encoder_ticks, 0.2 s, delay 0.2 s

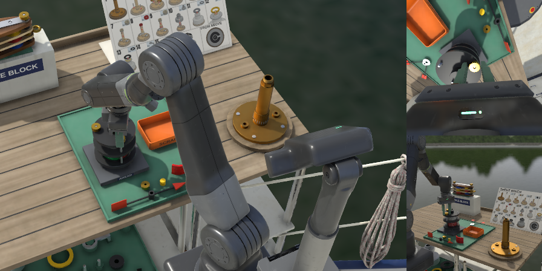R joints -18 37 92 0 51 136, 527 88 164, 0 0 -100, -89 46 0, 32. Torso joints 522. Base. Camera -601 515 1580, 56 -34 -76, -46 -89 6
1838,2474,3091,2049,2628,3597,32,522,0,0,2048

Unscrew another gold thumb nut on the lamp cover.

1837,2472,3096,2046,2621,3953,0,522,0,0,2048
